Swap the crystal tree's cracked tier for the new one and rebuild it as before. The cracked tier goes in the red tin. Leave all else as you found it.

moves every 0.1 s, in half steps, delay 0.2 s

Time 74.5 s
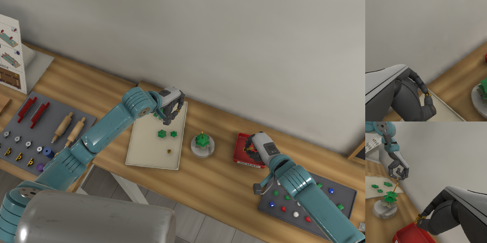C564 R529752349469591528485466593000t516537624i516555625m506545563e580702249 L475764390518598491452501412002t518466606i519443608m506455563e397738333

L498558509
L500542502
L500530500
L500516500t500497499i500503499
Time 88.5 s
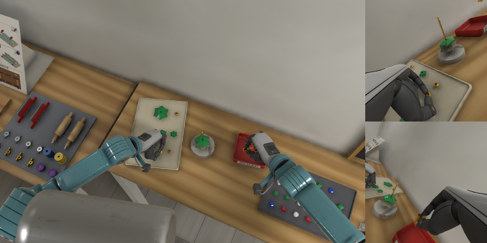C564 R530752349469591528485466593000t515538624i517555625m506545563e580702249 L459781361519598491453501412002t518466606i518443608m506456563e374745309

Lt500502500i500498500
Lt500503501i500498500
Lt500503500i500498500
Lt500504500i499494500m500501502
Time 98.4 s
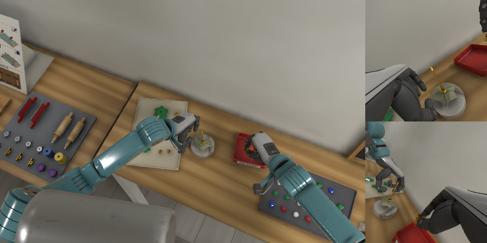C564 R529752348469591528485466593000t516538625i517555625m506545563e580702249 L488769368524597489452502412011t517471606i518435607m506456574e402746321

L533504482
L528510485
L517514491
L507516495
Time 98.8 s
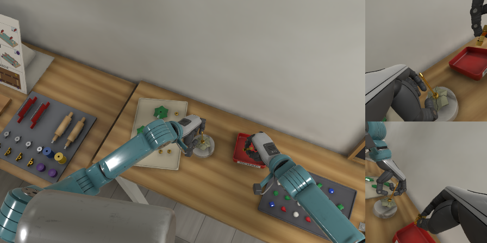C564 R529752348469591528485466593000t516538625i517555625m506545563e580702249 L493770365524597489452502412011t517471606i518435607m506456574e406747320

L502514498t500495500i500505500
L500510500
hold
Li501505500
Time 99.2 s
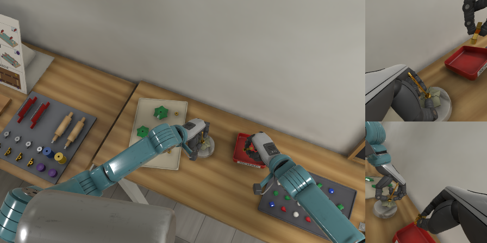C564 R529752348469591528485466593000t516538625i517555625m506545563e580702249 L495773364524597489452502412010t517471606i518435608m506456574e408747319

Lt500504500i500505500
Lt500504500
Lt500500499i500500499
Lt501496499i501501498m500500498
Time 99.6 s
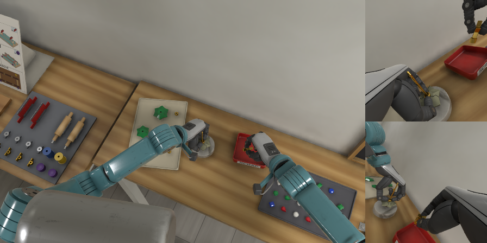C564 R529752348469591528485466593000t516538625i517555625m506545563e580702249 L495773364524597489452502412003t517467606i518441608m506456574e408747319

Lt501495499i501503498m500500497
hold
Lt500496499i500505499m500500497
Lm500500497
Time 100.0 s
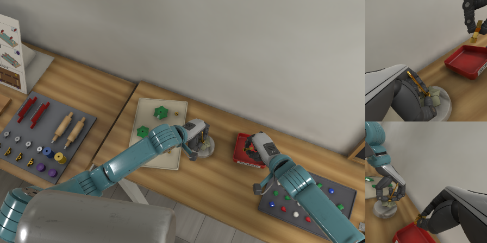C564 R529752348469591528485466593000t516538625i517555625m506545563e580702249 L495773364524597489452502412003t518467605i519442607m506456573e408747319

L500494500t500495498i501505498m500500497
L500486500m500500497
L500468500i501506497m500500497e503492516
L502448500m500500497
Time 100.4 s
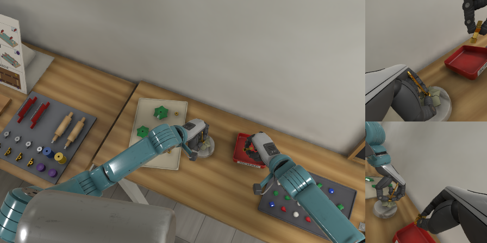C564 R529752348469591528485466593000t516538625i517555625m506545563e580702249 L495773364524597489452502412002t518466606i518443608m506456569e408747319

L502432500m500500497
L502424500e513480536
L500422500m500499497
L496424503
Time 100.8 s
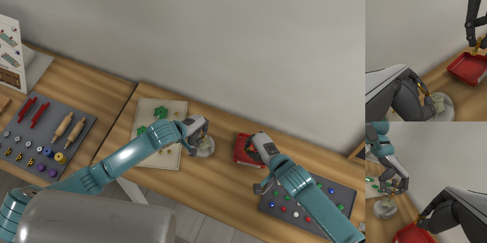C564 R529752348469591528485466593000t516538625i517555625m506545563e580702249 L495763364524597489452502412002t518466606i518443608m507456566e409745322

L487438506
L472460515
Rt501510496i501492497 L451484529
L430500541
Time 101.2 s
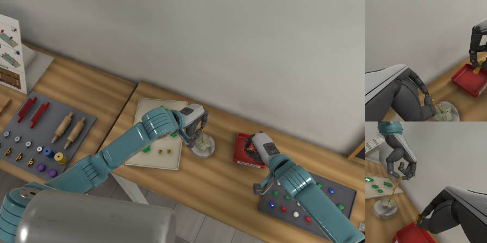C564 R530752348469591528485466593000t516538625i517555625m506545563e580702249 L494748365524597490452502412002t518466606i518443608m507455563e412741329

L420518551
L419534560
L421548566
L423552565
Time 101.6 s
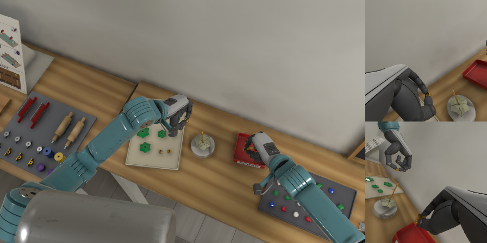C564 R529752348469591528485466593000t515538624i516555625m506545563e580702249 L481747373524597489452502412002t518466606i518443608m507455563e401740331

L425554565
L426554564
L426552562
L430550560
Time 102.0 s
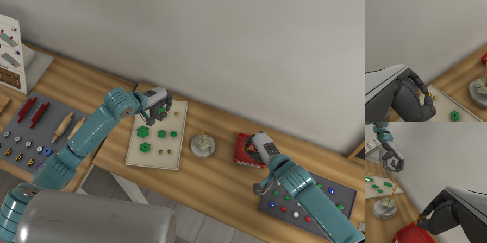C564 R529752348469591528485466593000t515538624i516555625m506545563e580702249 L465758386524597489452502412002t518466606i518443608m507455563e388739329

L444552549
L461560534
L479562518
L491556508
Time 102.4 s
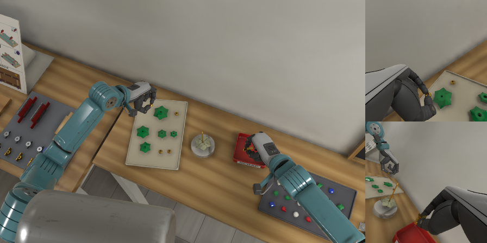C564 R529752348469591528485466593000t515538624i516555625m506545563e580702249 L451769398524597489452502412002t518466606i518443608m507455563e381737329

L498544500
L500530500
L502516500t500498499i501502499
Lt500501500i500499500
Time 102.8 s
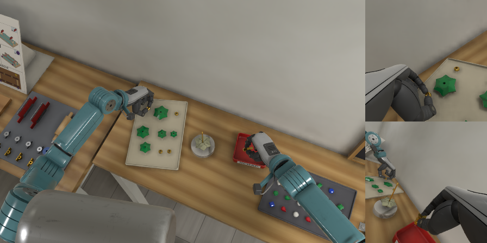C564 R529752348469591528485466593000t515538624i516555625m506545563e580702249 L448780401524597489452502412002t518466606i518443608m507455563e381739327

hold
Lt500502500i499498500
Lt500503501i499498500
Lt500504500i499496500
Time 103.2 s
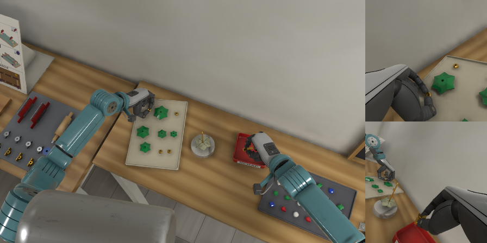C564 R529752348469591528485466593000t515538624i516555625m506545563e580702249 L448782401524597489452502412003t518467606i519442608m507455563e382739327

Li499495500m500501503
Lt500501500m500501506
L500492500m500502507
L500484500i500499500m500501507
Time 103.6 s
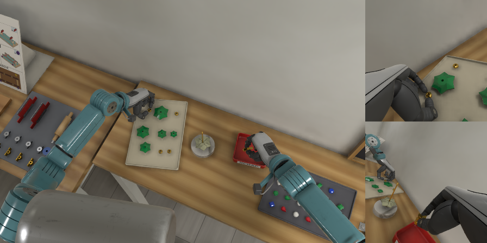C564 R529752348469591528485466593000t515538624i516555625m506545563e580702249 L448782401524597489452502412009t518471606i518438608m507456563e382739327

L502470498m500500505
L507460493i500499500m500499504
L521462482t499506500i499494500
L539476468t499511501i499488499
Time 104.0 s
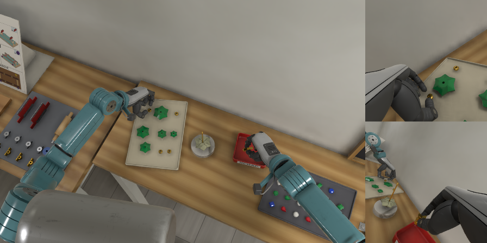C564 R529752348469591528485466593000t515538624i516555625m506545563e580702249 L448779400524597489452502412009t518471607i518436608m507457572e381739327

L558488453498500498500t497512501i498487499
L572494440498498498500t498509501
L581496432t499505499
L585496429500498498500t500502499i500499500
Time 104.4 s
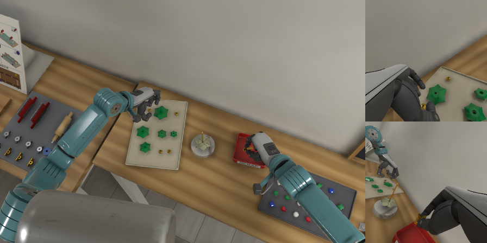C564 R529752348469591528485466593000t515538624i516555625m506545563e580702249 L456773394524596489453502412024t517480608i516426607m507456574e383740327

L583496432
L581498432500500498500
L572498440498500498500
L562496450
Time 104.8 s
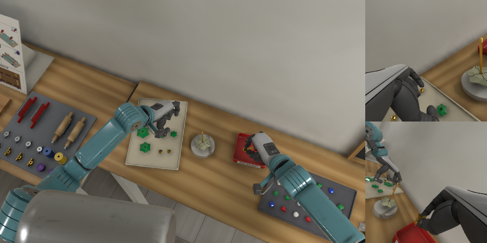C564 R529752348469591528485466593000t515538624i516555625m506545563e580702249 L473772380525596489454502411030t516484607i516422607m507456574e393745322

L542498466500498498500
Rt501508497i502491497 L526498477
L514500487
hold
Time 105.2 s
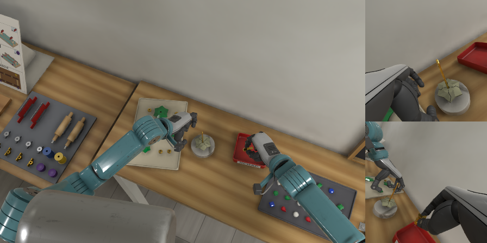C564 R530752348469591528485466593000t515538624i516555625m506545563e580702249 L486772369526596488455502411030t516484607i516422607m507456574e402748317

hold
hold
L506500497
L513500494
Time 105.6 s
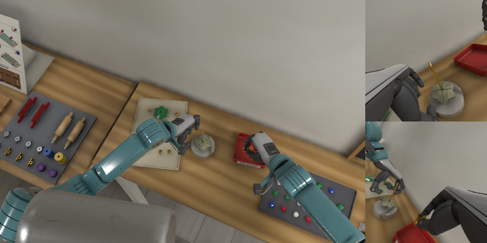C564 R529752348469591528485466593000t515538624i517555625m506545563e580702249 L488772368527596489455502411030t516484607i516422607m507456574e403748317

L526502487e512496508
L535504481e511492516
L530508484e512494510
L520512488e510500500
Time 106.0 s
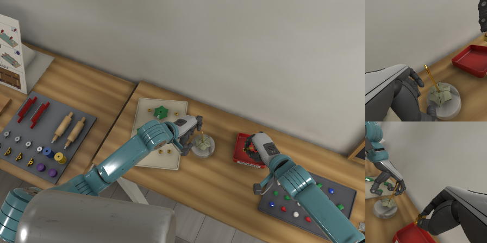C564 R529752348469591528485466593000t515538624i517555625m506545563e580702249 L490772366527596488455502411030t516484607i516422607m507456574e405748317

L513516494e504500501
L506516497t500498499i500503500e497498505
L500510500t501495499i501505500e495498505
L498506500
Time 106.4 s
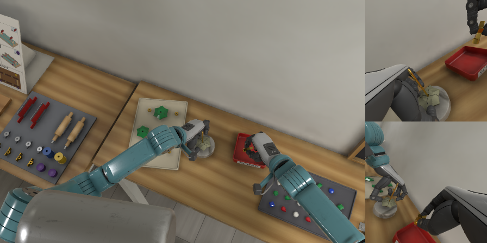C564 R529752348469591528485466593000t515538624i517555625m506545563e580702249 L495774364527596488455502411030t516484607i516422607m507456574e407748318

Li501505500
Lt500499500i500501500
Lt500497500i500503499m500500498
Lt500495499i500505498m500500497
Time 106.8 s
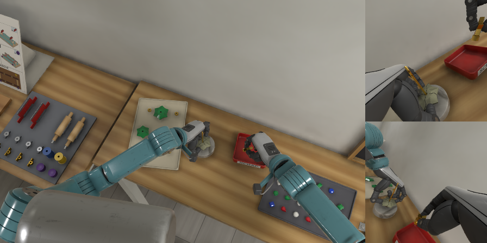C564 R529752348469591528485466593000t515538624i517555625m506545563e580702249 L495776364527596489455502411025t516481606i517425608m507456574e406747319

Lm500500497
R504500497 Lt500494499i501506499m500500497
R511498492 Lm500500497
R523494482 L500496500m500500497
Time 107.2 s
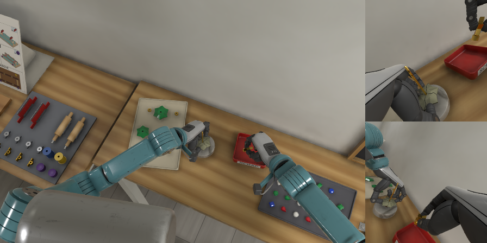C564 R530752348469591528485466593000t515538624i517555625m506545563e580702249 L495776364527596489455502411025t516481606i516426607m507456571e406747319

R537490469 L500488500m500500497
R553486458 L500470500
R569484445e522434445 L500448500m500500497
R578482439e517442436 L502434502t500495499i500504498m500500497
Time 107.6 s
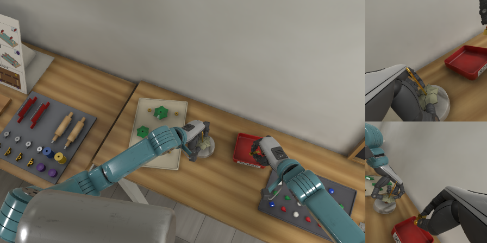C564 R535751344469591528485466593000t515538624i517555625m506545563e582699245 L495774364527596488455502411024t516481606i517426608m507456567e406747319

R579482441e507474428 L502428502t500497499i500502499
R569484445 L500426500t500498499m500499499
R560486450 L500426500m500499501
R548488461t502509498 L502432500i501504499e514474540
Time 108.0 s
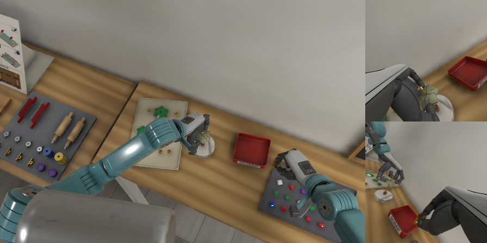C564 R551747331469591529485466593000t515538624i517555625m506545563e585689231 L495760364527596489455502411024t516480606i516426607m507456564e408745322

R534492473 L506448499t501497500e508472543
R520494486 L510464500498504500500i501505499m500500499e510478531
L516478499498510500500t500496499m500500498e513484518
L524486498500518500500t500495499i500506498
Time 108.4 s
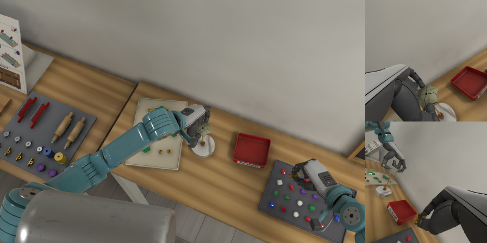C564 R560745324469591528485466593000t516538624i517555625m506545563e585689221 L496748364527596489455502411025t516480606i517426607m507455565e411741330

L538492495500524500500
L550494495500530500500t501494499m500500499e518472531
L558494493500536500500i501506498e519462539
R500500500 L560494493500538498500e520456543
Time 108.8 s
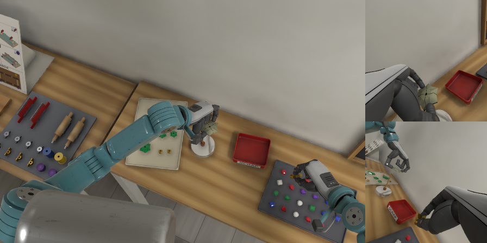C564 R560745324469591528484466593000t516538624i517555625m506545563e585689220 L502745363525596484443501418025t516480606i516426608m507455563e415737333

L562494493500538498500e529456535
L558498493500536500500
L554504494500536498500
L546508494500532498500
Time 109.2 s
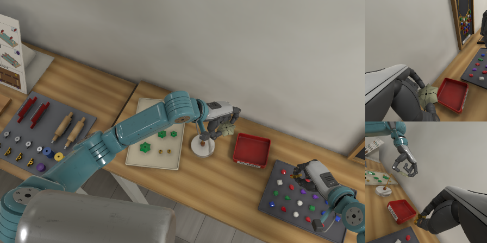C564 R560745324469591528484466593000t516538624i517555625m506545563e585689220 L515744361519596479423501437024t517480606i516426608m507455563e420729341

L534510496500524498500
L530516497500518500500
L534532496
L540548495
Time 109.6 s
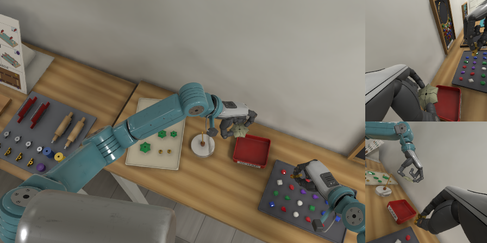C564 R560745324469591528484466593000t516538624i517555625m506545563e585689220 L523746360515596474411502454024t517480606i516426608m507455563e428724343

L542570494
L538580495
L530578495
L522562496e518500489
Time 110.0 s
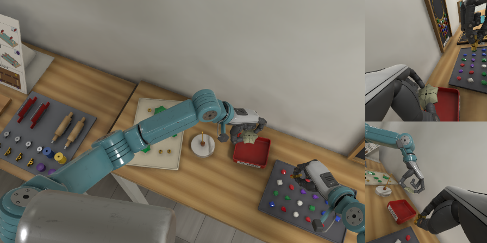C564 R560745324469591528484466593000t516538624i517555625m506545563e585689220 L531757359514596474410501456024t517480606i516426608m507455563e434724339

L516542497e510494498
L510522500e506494501
L504510499e502498500
L500502500
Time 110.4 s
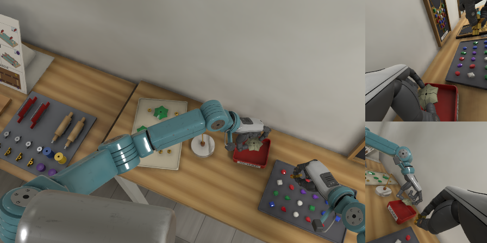C564 R560745324469591528484466593000t516538624i517555625m506545563e585689220 L536769358514596474410501456024t517480606i516426608m507455563e439724336

hold
hold
L500506500t499495499
L500516500e498498502
L500530498e499498504
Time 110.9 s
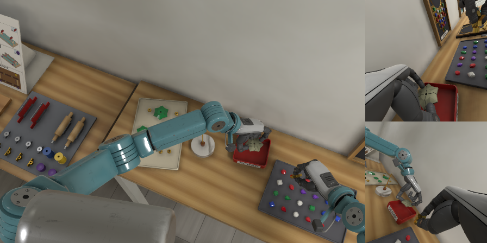C564 R560745324469591528484466593000t516538624i517555625m506545563e585689220 L536770358514596474410501456024t517480606i516426608m507455563e439724336

L500542498e500498502
L500544498e504496499
L500538498e506494499
Rt503509497 L500528500e504494499
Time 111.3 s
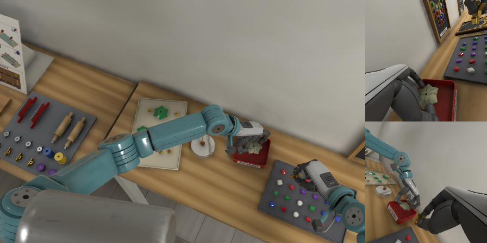C564 R560745324469591528485466593000t516538624i517555625m506545563e585689220 L536775358514596474410501456024t516480606i516426608m507455563e439723337

L500518500t501496499i501505498e504496501
L500508500t500499500i500502500e501496504
Lt500501500i500499500e499494504
L500500500500498500500t499501500
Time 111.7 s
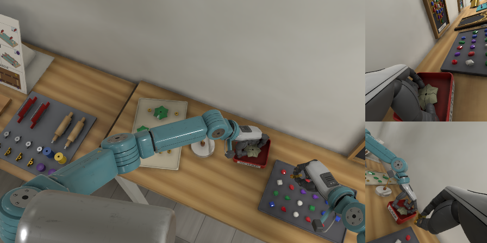C564 R560745324469591528484466593000t516538624i517555625m506545563e585689220 L536782358514596474410501456024t516480606i516426608m507455563e440722337

Lt499502501i500498500
L500500500t499503501i500497500
hold
Lt500501500
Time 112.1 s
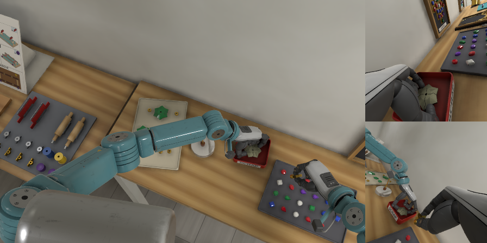C564 R560745324469591528484466593000t517538624i517555625m506545563e585689220 L536782358514596474411502455026t515481607i516425608m507455563e440722337

L500494500
L500486500
L500468500m500501505
L500448500t501501500m500501506
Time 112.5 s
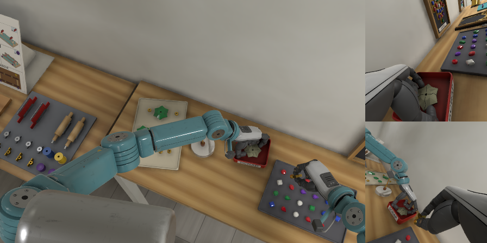C564 R560745324469591528484466593000t517538624i517555625m506545563e585689220 L536782358514596474411501455030t515484607i516422608m507455563e440722337

L494426503m500500507
Rt501508497 L485408509m500500506
L476398513m500500505
L468394516e463462543
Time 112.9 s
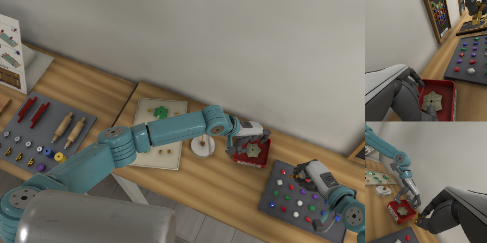C564 R560745324469591528484466593000t517538624i517555625m506545563e585689220 L536771358514596475411502455030t516484607i516422608m507456568e437719341

L461406519m500500502
L454428525500498500500
L444450529500492500500
L433470535500484500500
